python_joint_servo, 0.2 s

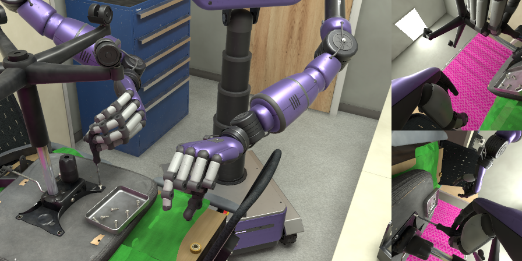R joints -3 82 -51 137 -48 -80 38, 533 -654 914, 53 -81 -24, 84 53 7, 26, tips 26 56 218, 37 107 219, 7 108 219, -21 102 213, -48 106 191. L joints 58 -15 -92 48 119 19 -68, 812 -475 846, 55 -51 -66, -27 64 -72, 45, tips 27 -33 218, 27 -132 220, 11 -76 130, -17 -70 116, -37 -68 104. Torso joints 508. Camera 1647 -705 1605, -81 26 -52, 29 96 2
right.servo_j([-0.061, 1.427, -0.895, 2.387, -0.837, -1.405, 0.671])
right.gripper.move(0.026)
right.move_thumb(0.026, 0.056, 0.218)
right.move_index(0.037, 0.107, 0.219)
right.move_middle(0.007, 0.108, 0.219)
right.move_ring(-0.021, 0.102, 0.213)
right.move_little(-0.048, 0.106, 0.191)
left.servo_j([1.021, -0.268, -1.601, 0.846, 2.069, 0.323, -1.195])
left.gripper.move(0.045)
left.move_thumb(0.027, -0.033, 0.218)
left.move_index(0.027, -0.132, 0.220)
left.move_middle(0.011, -0.076, 0.130)
left.move_ring(-0.017, -0.070, 0.116)
left.move_little(-0.037, -0.068, 0.104)
torso.move(0.508)

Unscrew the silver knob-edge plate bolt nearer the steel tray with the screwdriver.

right.servo_j([-0.111, 1.579, -0.930, 2.362, -0.967, -1.258, 0.860])
right.gripper.move(0.011)
right.move_thumb(0.029, 0.084, 0.209)
right.move_index(0.036, 0.089, 0.213)
right.move_middle(0.007, 0.099, 0.215)
left.move_index(0.026, -0.131, 0.220)
left.move_middle(0.011, -0.076, 0.129)
left.move_ring(-0.018, -0.071, 0.115)
